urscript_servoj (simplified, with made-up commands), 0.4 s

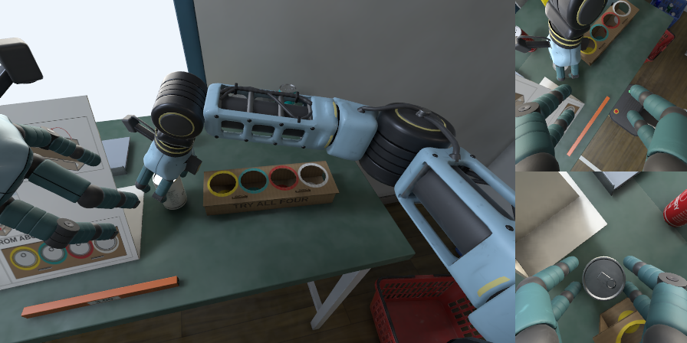R joints 84 12 -81 90 74 -75 113, 495 99 81, 26 34 -90, 82 -57 2, 53, tips 19 -35 131, 19 35 131, -19 35 131, -19 -35 131. L joints 109 66 -64 136 -63 85 -67, 328 120 259, 29 -41 -87, -82 -58 0, 70, tips 19 42 131, 19 -44 131, -19 -44 131, -19 43 131. Torso joints 625. Base. Head -12 48. Camera 131 -15 473, 66 -14 -74, -21 -98 0
right: servoj([1.4707, 0.2071, -1.4058, 1.5742, 1.2849, -1.3126, 1.9703])
right: rq_move(133)
right: set_thumb([0.019, -0.035, 0.131])
right: set_index([0.019, 0.035, 0.131])
right: set_middle([-0.019, 0.035, 0.131])
right: set_ring([-0.019, -0.035, 0.131])
left: servoj([1.9019, 1.1542, -1.1118, 2.3793, -1.1020, 1.4780, -1.1639])
left: rq_move(96)
left: set_thumb([0.019, 0.042, 0.131])
left: set_index([0.019, -0.044, 0.131])
left: set_middle([-0.019, -0.044, 0.131])
left: set_ring([-0.019, 0.043, 0.131])
set_torso([0.625])
set_base([0.000, 0.000, 0.0000])
set_head([-0.2071, 0.8323])

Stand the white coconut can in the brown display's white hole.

right: servoj([1.4705, 0.2085, -1.4057, 1.5757, 1.2853, -1.3128, 1.9704])
right: rq_move(157)
right: set_thumb([0.019, -0.030, 0.131])
right: set_index([0.019, 0.030, 0.131])
right: set_middle([-0.019, 0.030, 0.131])
right: set_ring([-0.019, -0.030, 0.131])
left: set_index([0.019, -0.043, 0.131])
left: set_middle([-0.019, -0.043, 0.131])
set_head([-0.2060, 0.8324])
